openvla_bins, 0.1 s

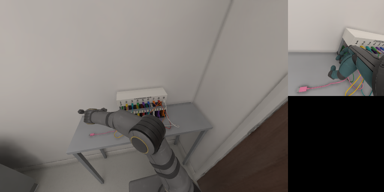R -299 140 663, -45 58 68, 40 -54 74, 13, tips 14 21 90, 14 57 91, 6 36 62. Base. Camera 1542, 0 -81 -59

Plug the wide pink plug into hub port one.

118 141 133 127 113 117 41 128 128 128 128 128 128 128 128 128 128 128 128
